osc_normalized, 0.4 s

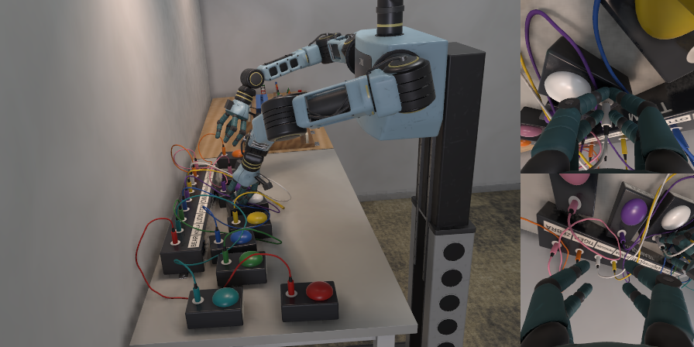R 506 -344 210, 47 29 -84, -51 86 1, 45, tips 19 -31 131, 19 31 131, -19 30 131, -19 -30 131. L 467 -158 68, 34 -26 -90, 64 77 1, 0, tips 18 6 131, 19 -2 130, -19 -12 131, -19 9 130. Base. Camera 355 1197 705, 3 -92 -38, -100 0 -8

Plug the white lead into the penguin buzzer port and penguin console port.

[-0.005, 0.003, 0.003, 0.000, 0.000, 0.000, 0.19, 0.000, 0.000, 0.000, 0.000, 0.000, 0.000, 0.000, 0.000, 0.000, 0.000, 0.000, 0.000, -0.004, 0.003, 0.005, -0.083, -0.092, -0.006, 1.00, 0.000, 0.000, 0.000, 0.000, -0.006, 0.005, 0.000, 0.000, 0.000, 0.000, 0.000, 0.000, 0.000, 0.000, 0.000]
